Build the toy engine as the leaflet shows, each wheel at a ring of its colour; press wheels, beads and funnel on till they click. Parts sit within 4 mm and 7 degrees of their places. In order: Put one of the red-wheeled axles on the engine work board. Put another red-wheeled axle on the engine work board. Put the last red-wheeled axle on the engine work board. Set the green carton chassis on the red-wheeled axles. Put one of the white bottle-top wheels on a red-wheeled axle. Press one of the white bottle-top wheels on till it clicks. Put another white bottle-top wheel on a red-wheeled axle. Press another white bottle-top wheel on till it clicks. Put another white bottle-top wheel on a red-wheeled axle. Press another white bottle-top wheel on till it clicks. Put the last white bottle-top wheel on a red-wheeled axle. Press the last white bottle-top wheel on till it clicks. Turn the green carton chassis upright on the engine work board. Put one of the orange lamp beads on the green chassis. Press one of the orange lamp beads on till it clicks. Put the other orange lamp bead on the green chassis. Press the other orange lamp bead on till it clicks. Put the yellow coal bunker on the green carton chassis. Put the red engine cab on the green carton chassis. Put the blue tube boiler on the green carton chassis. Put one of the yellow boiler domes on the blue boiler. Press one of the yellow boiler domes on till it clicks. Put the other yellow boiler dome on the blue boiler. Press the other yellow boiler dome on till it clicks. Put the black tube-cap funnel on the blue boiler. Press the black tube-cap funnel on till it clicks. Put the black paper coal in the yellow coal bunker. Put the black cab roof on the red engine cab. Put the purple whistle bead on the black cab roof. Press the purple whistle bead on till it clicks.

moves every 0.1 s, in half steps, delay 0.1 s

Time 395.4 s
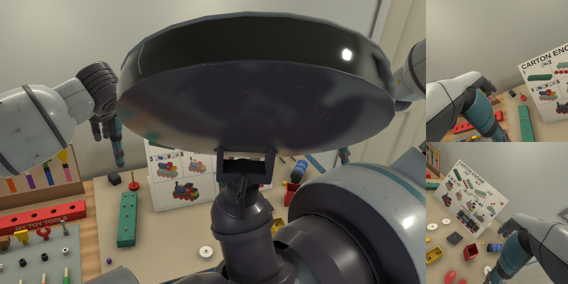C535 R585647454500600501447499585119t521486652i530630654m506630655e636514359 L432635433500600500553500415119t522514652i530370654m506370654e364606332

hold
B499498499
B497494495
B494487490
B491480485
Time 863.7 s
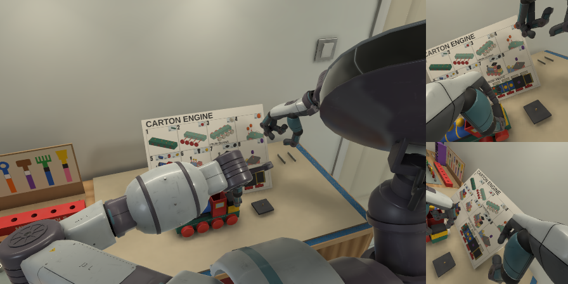C535 R556658478497600498424499564017t524532633i525584635m509555593e684619422 L516686442519598511538503408022t522473653i523415655m509446586e417643351

L500496500
L500492500
L500490500
L500490500
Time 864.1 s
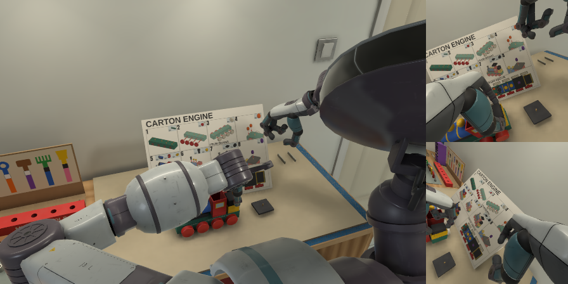C535 R556658478497600498424499564017t524532633i525584635m509555593e684619422 L516685442519598511538503408022t522473653i523415655m509446586e417643351

L500492500
hold
L500498500
hold
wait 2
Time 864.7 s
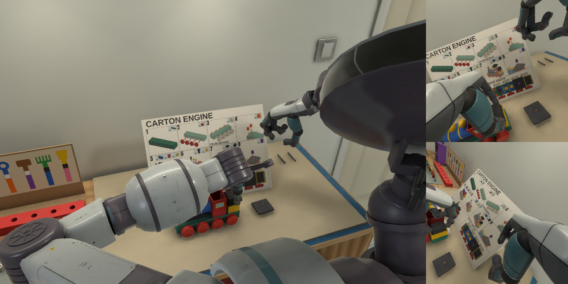C535 R556658478497600498424499564017t524532633i525584635m509555593e684619422 L516684442519598511538503408022t522473653i523415655m509446586e417642351

L499494503490500499500
L498488505483498498500
L498488505486498499500
hold
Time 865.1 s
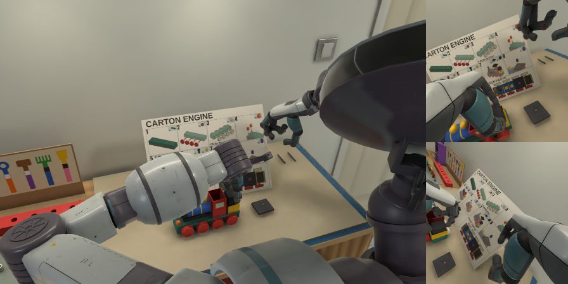C535 R556658478497600498424499564017t524532633i525584635m509555593e684619422 L516682443520598504539496408022t522473653i523415655m509446586e418641353

hold
hold
hold
hold
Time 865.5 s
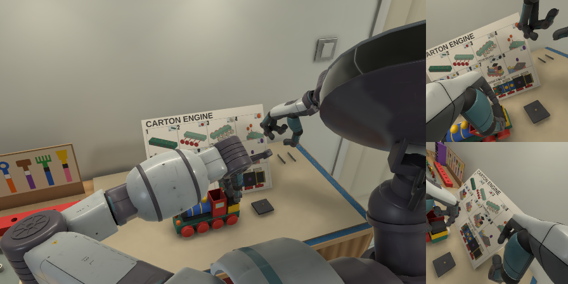C535 R556658478497600498424499564017t524532633i525584635m509555593e684619422 L516682442520598502539494408022t522473653i523415655m509446586e418640354

L503498501
L504496500501498502500
L502498499e501492506
L500504500
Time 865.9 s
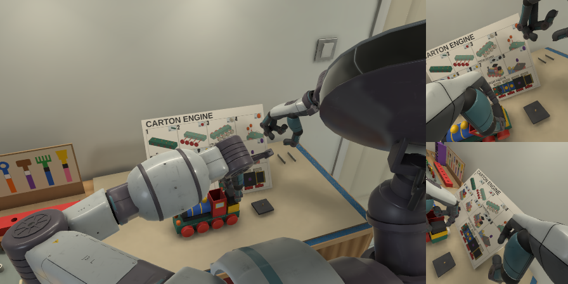C535 R556658478497600498424499564017t524532633i525584635m509555593e684619422 L517682442519598503540495408022t522473653i523415655m509446586e419639355

L500508500
L500510500
L500510500
L500510500
